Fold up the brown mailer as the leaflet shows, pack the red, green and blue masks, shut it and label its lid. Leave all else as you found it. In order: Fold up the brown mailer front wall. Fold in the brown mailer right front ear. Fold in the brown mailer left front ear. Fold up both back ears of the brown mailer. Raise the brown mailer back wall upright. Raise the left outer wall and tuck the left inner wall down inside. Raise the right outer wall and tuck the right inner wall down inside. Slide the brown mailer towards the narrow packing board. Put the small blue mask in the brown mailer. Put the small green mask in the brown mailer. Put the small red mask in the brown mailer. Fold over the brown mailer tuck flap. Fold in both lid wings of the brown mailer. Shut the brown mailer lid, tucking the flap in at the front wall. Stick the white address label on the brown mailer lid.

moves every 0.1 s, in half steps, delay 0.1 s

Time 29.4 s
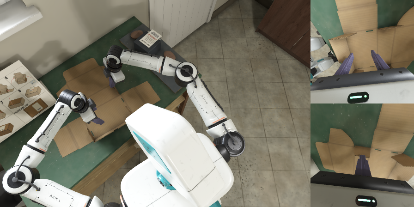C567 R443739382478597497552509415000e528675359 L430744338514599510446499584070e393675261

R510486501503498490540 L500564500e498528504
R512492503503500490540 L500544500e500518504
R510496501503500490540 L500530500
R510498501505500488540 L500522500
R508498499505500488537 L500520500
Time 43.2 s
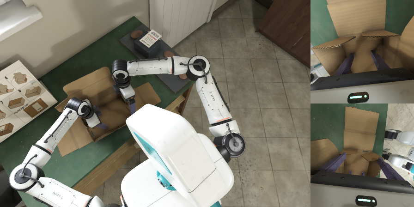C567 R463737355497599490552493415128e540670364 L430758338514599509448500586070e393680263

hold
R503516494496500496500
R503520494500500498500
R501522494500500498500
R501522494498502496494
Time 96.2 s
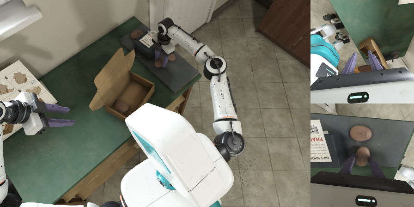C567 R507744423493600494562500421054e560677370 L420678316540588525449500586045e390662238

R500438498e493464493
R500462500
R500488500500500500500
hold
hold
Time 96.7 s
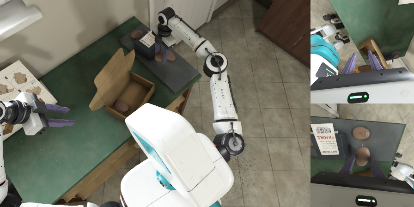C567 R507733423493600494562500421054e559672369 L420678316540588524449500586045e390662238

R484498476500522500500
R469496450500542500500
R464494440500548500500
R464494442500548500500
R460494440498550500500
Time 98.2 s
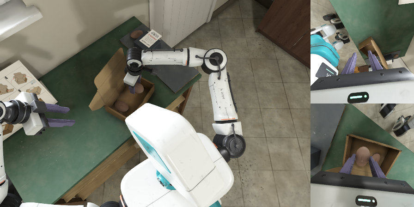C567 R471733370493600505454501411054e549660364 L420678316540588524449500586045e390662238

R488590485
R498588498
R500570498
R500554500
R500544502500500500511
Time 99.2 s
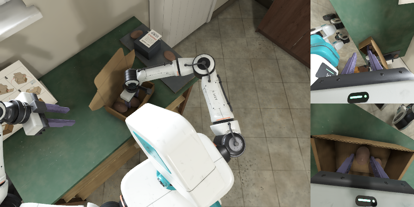C567 R468756366491600504449499414065e547671366 L420678316540588525449500586045e390662238

R504468498
R504424498e503456490
R502394502e507444487
R508396503502502498531e511450487
R529410511502510500500e535454492
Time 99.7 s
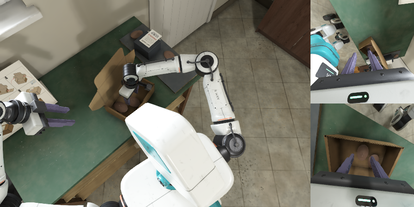C567 R468740366492600504449500414065e549661364 L420678316540588525449500586045e390662238

R552424520504516504500
R573440528505522507500
R585454533508526505500
R587460533508526505500
R587460533505526507500e594488488
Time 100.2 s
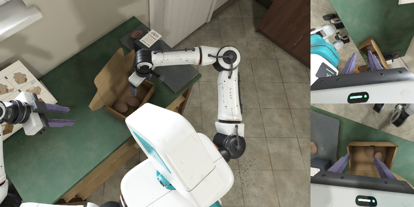C567 R486722373489599511434501425096e571654363 L420678316540588525449500586045e390662238

R589460533505528507500
R591460534506528505500
R589460533506528505500
R583462531506524505500
R552478520504514502500
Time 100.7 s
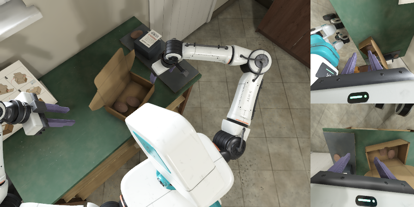C567 R510711382486597520417500445096e596656358 L420678316540588525449500586045e390662238

R517494506502506500500
hold
hold
hold
B500500496
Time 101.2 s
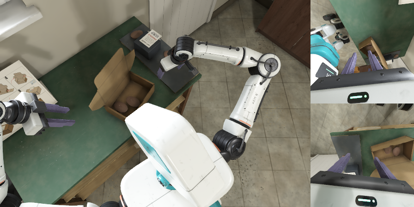C567 R515709384486597522414500449096e597656357 L420678316540588525449500586045e390662238

B500500489
B500500481
B500500473
B500500465
R502500500e500492496 L502500502 B500500458
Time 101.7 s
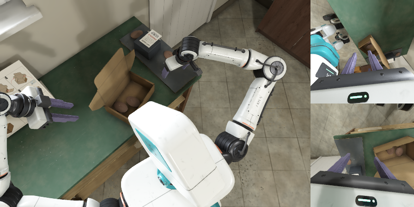C567 R524709384488597523411500454096e606656351 L425678323542588522455500589045e389662249

B500500452
B500500446
B500500440
B500500434
R502500500 B500500430
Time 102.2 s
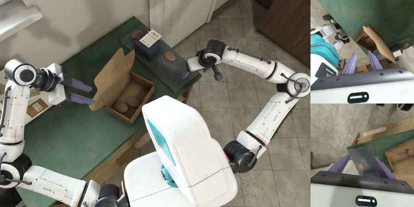C567 R551709380493597525404500474096e625655330 L442678341545588513474500597045e392662278

B500500426
B500500423
L502500500 B500500421
B500500420
B500500419
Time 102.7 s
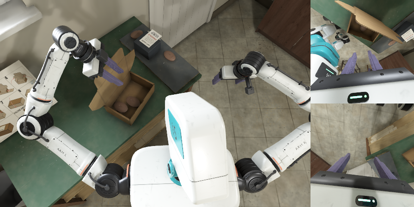C567 R587709366500597526400500503096e644655295 L471678360547588499503500600045e406661314

B500500418
B500500419
B500500421
B500500423
B500500426
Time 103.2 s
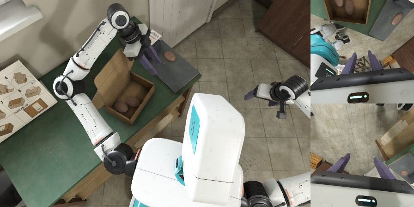C567 R619709341508597525406499533096e652655256 L507678370544588484533500594045e430661347

B500500429
B500500434
B500500439
B500500445
L498500500 B500500451
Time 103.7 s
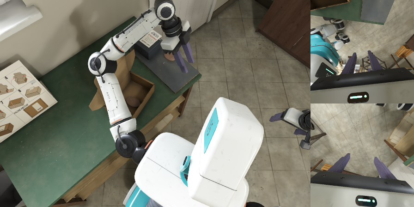C567 R639709313514597522417499556096e649655224 L538678370539588474556500583045e457661366

B500500457
B500500464
R500500502 B500500472
L498500502 B500500480
B500500488
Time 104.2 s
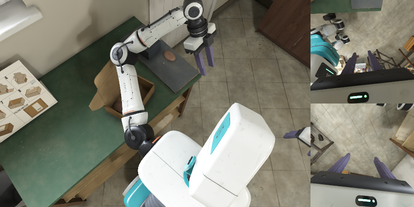C567 R647709296517597520426500567096e644655208 L554678366535588468567500574045e472662373

R498500502 B501500495
B506500499
B516500500
B527500501
B538500501
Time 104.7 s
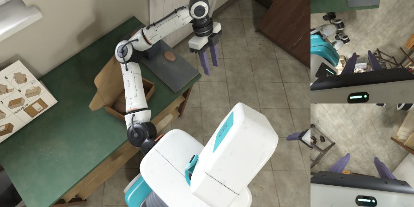C567 R650709297518596519427500568096e648655212 L559678369535588468568499573045e477662378

B547500500
B554500500
B560500500
B564500501
B565500501
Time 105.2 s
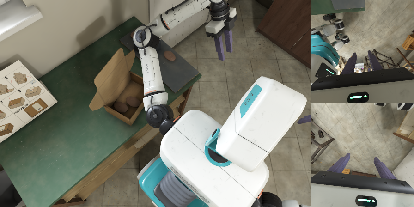C567 R669709318518597519427500568096e669655234 L578678390535588468568499573045e497662401

B564500501
B561500500
B557500500
B550500500
B542500501
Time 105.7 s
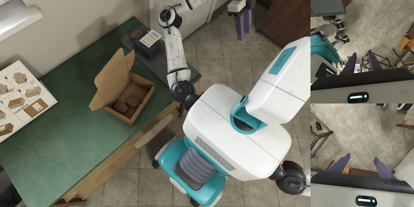C567 R693709344517597519427500568096e692655259 L601678415535588468568500573045e519662424

B533500501
B522500500
B511500500
B503500502
B499500506
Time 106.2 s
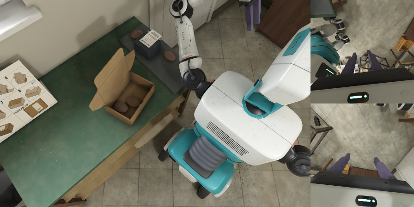C567 R702709354517597519426500568096e699655267 L610678425535588468568500573045e526662432

B499500512
B500500518
B501500524
R500500502 L498500502 B501500530
B500500536
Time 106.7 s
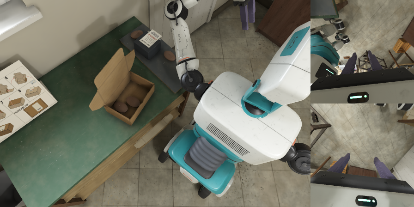C567 R698709361516597520422500563096e702655276 L602678427537588471563500578045e517662428

B500500542
B500500547
L500500500 B500500552
B500500556
B500500561
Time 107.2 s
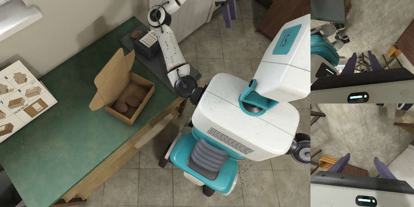C567 R687709382512597523412500548096e706655301 L581678430542588478548500588045e496662415

R500500502 B500500565
L498500500 B500500568
R498500500500498500500 B500500572
B500500575
B500500577
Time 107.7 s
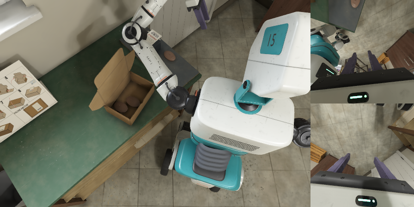C567 R664709409506597525403500523096e703655336 L549678427546588489524500597045e470662389

B500500579
B500500582
B500500583
B500500584
B500500584
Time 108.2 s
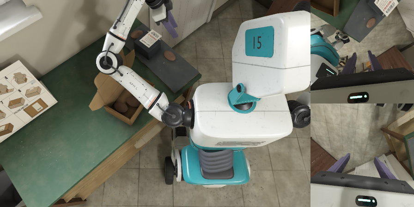C567 R629709431498597526400500492096e689655374 L515678413547588504493500600045e451662353

B500500584
B500500583
B500500582
B500500581
B500500580
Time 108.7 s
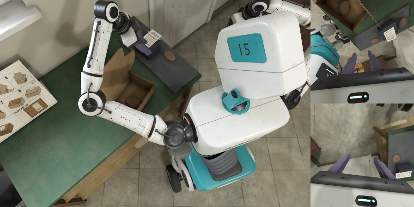C567 R588709442490597524408500461096e663655406 L485678388544588519462500592045e444662311

B500500578
B500500574
B500500571
B500500568
B500500564
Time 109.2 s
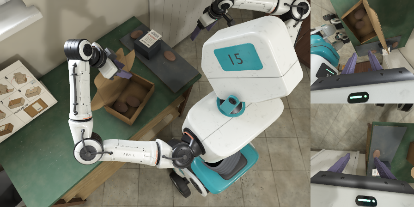C567 R550709440484597520423500436096e632655427 L466678359536588530437500578045e448662274

B500500560
B500500556
B500500551
B500500546
R502500502 L502500502 B500500541
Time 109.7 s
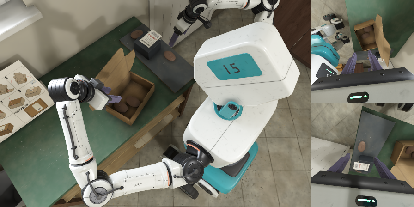C567 R522709431480597516439500421096e607655436 L458678334529588537422500562045e459662248

B500500535
B500500529
B500500523
B500500518
R502500500500502500500 L500500502 B500500512
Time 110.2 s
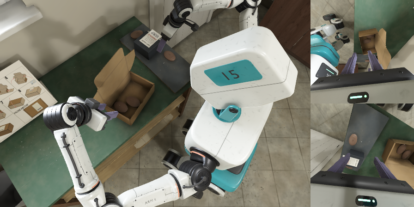C567 R509709424478597513448500414096e594655439 L456678320524588540415500553045e466662236

hold
hold
R482506536500500500496 B500500500
R462514572
R455518588
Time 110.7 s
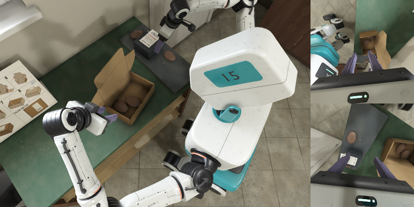C567 R504710429478597513449500414096e590656439 L456678319524588541414500551045e466662236

R455516588
R455514586e466506498
R455516586e462504496
R455518586
R453522584
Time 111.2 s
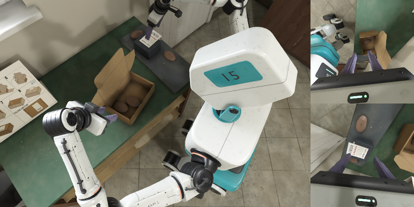C567 R492714452478597512449500414092e580659439 L456678319524588541414500551045e466662236

R449532579502498502500
R448542573504498504500
R447554565505496509500
R446562557507494511500
R446568551507494511500
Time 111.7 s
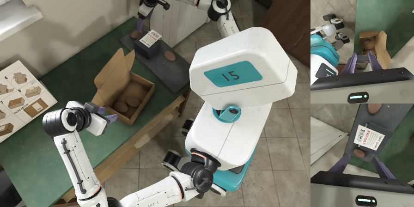C567 R479726472475596513451499413092e565669437 L456678319524588541414500551045e466662236

R451564545507496509500
R469540527
R487512509
hold
R498500500
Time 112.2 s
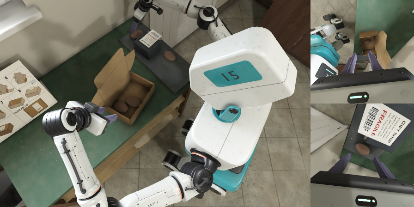C567 R471737480470594516453500412092e558675434 L456678319524588541414500551045e466662236

R498506502500502502497e500494500
R494532503500514502500
R489558507502524502500
R491566507502524502500
R493556505502518502500
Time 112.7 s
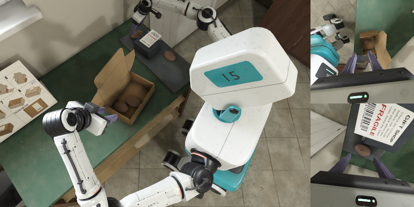C567 R469745481471594520443500418089e556678434 L456678319524588541414500551045e466662236

R498546504
R498538500
R500522500
R500506500
hold
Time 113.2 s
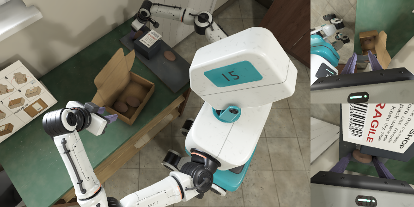C567 R469755481472593522438500421089e555682434 L456678319524588541414500551045e466662236

R500500500500500500497
hold
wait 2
R500500500500500500497
R500500500500500500497
R500500500500500500497
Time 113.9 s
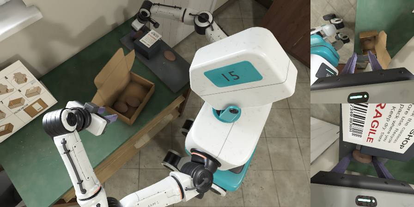C567 R469755481472593522438500421083e555682434 L456678319524588541414500551045e466662236

R500500500500500500497
R500500500500500500497
R500500500500500500497
hold
R500500500500500500497
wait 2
R500496500
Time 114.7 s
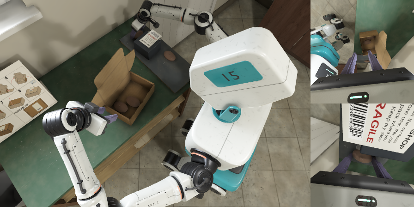C567 R469755481472593522438500421078e555682434 L456678319524588541414500551045e466662236

R500472500
R500444500
R500430500
R500432500e497464494
R500434500
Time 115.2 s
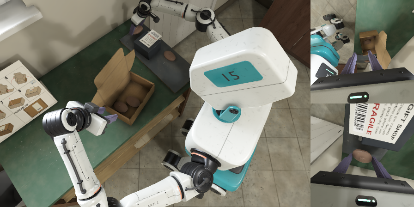C567 R469741481472593522438500421078e556676433 L456678319524588541414500551045e466662236

R500436500
R500460500
hold
hold
hold
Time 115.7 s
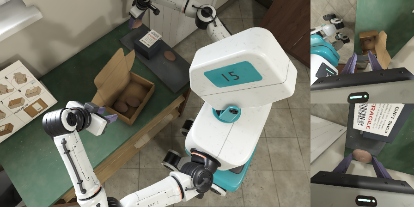C567 R469732481472593522438500421078e555672432 L456678319524588541414500551045e466662236

R515484469500502500500
R533468439
R542470422500504500500
R542488410498508500500e563464517
R540498404498510500500
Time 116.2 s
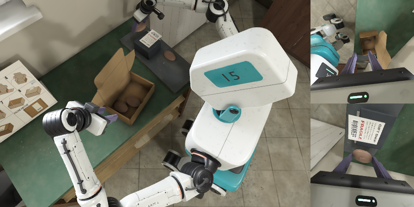C567 R477727465472593523436500424078e570664437 L456678319524588541414500551045e466662236

R542498404498510498500
R542500404498510498500
R542500402498510500500
R538500401498510500500e515476495
R533500401498510498500
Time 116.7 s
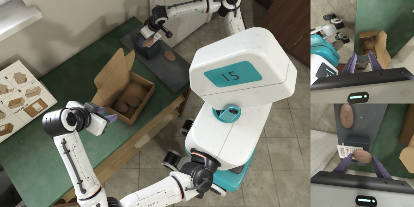C567 R488727439474593526428499430078e578659438 L456678319524588541414500551045e466662236

R521502398500510498500
R509502398500512500500
R493502399498512500500e443474466
R476504401498512498500e428474456
R462506405498512498500e417482449
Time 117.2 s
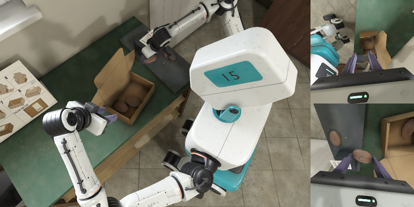C567 R488728411478593529421500439078e566652430 L456678319524588541414500551045e466662236

R451506410498512500500e415488443
R447506412498512500500
R445506412500512502500
R446518418500512502500
R449534430500510502500
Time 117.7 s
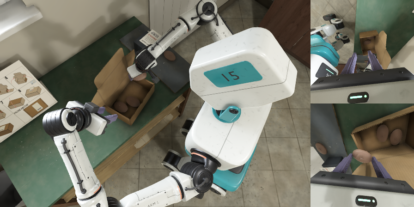C567 R474730387482593531414500449078e543651413 L456678319524588541414500551045e466662236

R460562458e448532456
R475588489e466540480
R485588505498500500500e478542498
R491572507
R493556505
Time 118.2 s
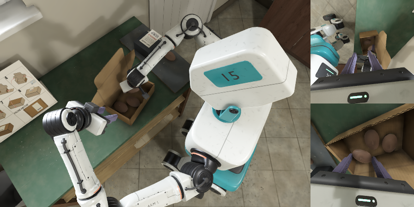C567 R467750383483593531413501451078e533662406 L456678319524588541414500551045e466661236

R498548502500498502511
R500530500
hold
hold
hold
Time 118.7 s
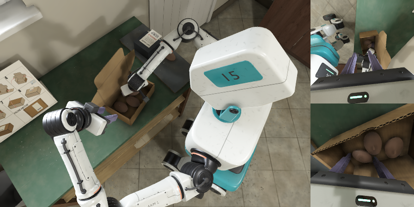C567 R467757383482593531413500451089e532666407 L456678319524588541414500551045e466662236

hold
R504456498
R511412495e520450502
R519398488e526438499
R528406485500498500460
R531428493500486500460
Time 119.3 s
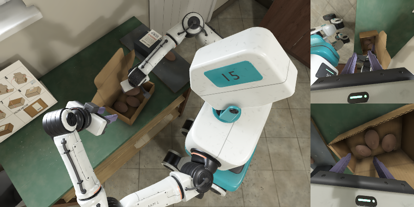C567 R470739381482593531413499450089e538654407 L456678319524588541414500551045e466662236

R528454503500470498460
R517476508500454498460
R509488507500444500477
R508496505500440500500e541506547
R510498505500438500500e543510547
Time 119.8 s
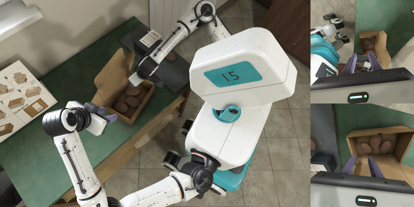C567 R475730381471593522438500421040e549652419 L456678319524588541414500551045e466662236

R511498507500438500500e545516547
R513500509500440500500e546522545
R513502509500440500500e544526543
R513502509500440500500e542528539
R515502510500438500500e541530534
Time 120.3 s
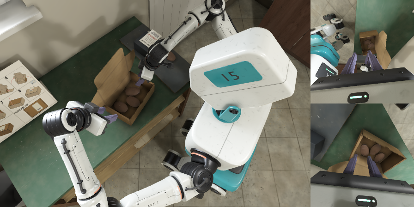C567 R479730384463593502492499400040e561658431 L456678319524588541414500551045e466662236

R515502508500438500500e537530530 L495502506504500498500
R517500508500440500500 L476514538524500486500
R517500508500438500500 L454528572543500472500
R515502510502438500500 L443534586552500467500
R517504510502438500500 L440532588554500467500e480564520
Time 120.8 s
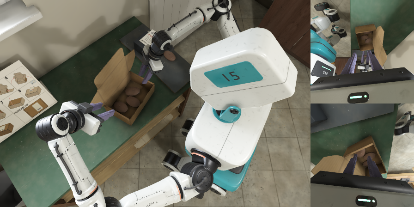C567 R483730386468593481549499413040e569666438 L450682329535573558414500551045e463672237

R517504508500438500500 L441528586554498467500e478564534
R515508508500442500500 L441526582552498467491e479578550
R513516507500456502500e496514502 L462522578541498474500e482576556
R511524507500472502500e502516504 L486514575528498485500e491562551
R509534507500486500500e502520504 L513504568515498494500e496540538
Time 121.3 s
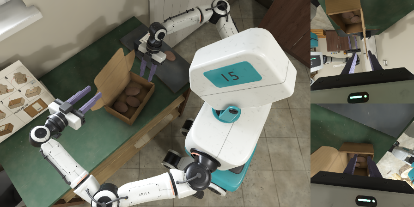C567 R487732388480593468584500446040e570672440 L436689352550530581414502552045e458690251

R504538504 L526502557e497524526
R500524500 L521500532e499510512
Le500502502
L500502500500500500460
hold
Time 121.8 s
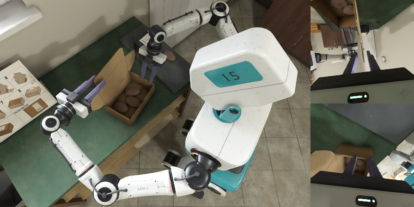C567 R488738389481593467586500449040e570674440 L440689361549526583414501551025e458693254

L500500502
hold
hold
L509502495514500522500
L517502490527500545500
